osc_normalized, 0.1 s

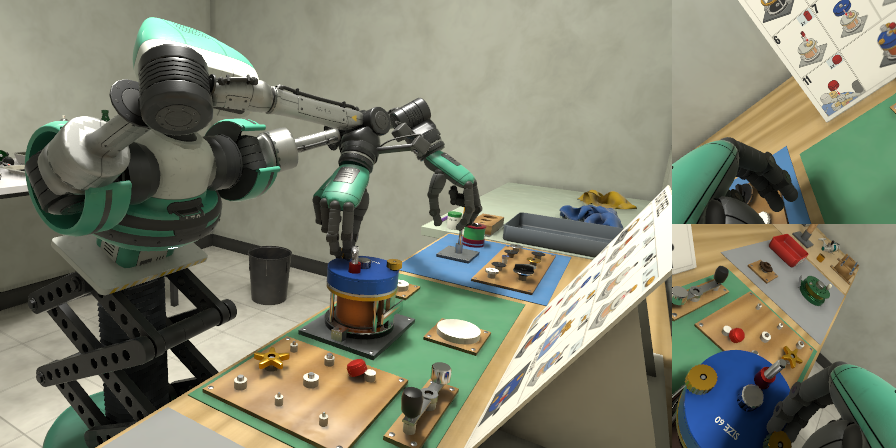R 547 -11 115, 1 0 -100, 13 -99 0, 15, tips 13 31 124, 23 60 125, 7 61 125, -10 43 56, -22 42 51. L 636 235 132, 0 0 -100, -100 -9 0, 29, tips 15 -24 124, 24 -69 125, 6 -69 125, -10 -40 66, -22 -40 59. Base. Camera 923 -683 356, -49 83 -25, 85 52 5

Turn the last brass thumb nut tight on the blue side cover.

[0.000, -0.003, -0.001, -0.007, 0.000, -0.131, 1.00, -0.021, -0.075, 0.031, 0.006, 0.042, 0.018, 0.007, 0.031, 0.019, 0.000, 0.000, 0.000, 0.000, 0.000, 0.000, 0.000, 0.000, 0.000, 0.000, 0.000, 0.000, 0.39, 0.000, 0.000, 0.000, 0.000, 0.000, 0.000, 0.000, 0.000, 0.000, 0.000, 0.000, 0.000, 0.000, 0.000, 0.000, 0.000, 0.000, 0.000]
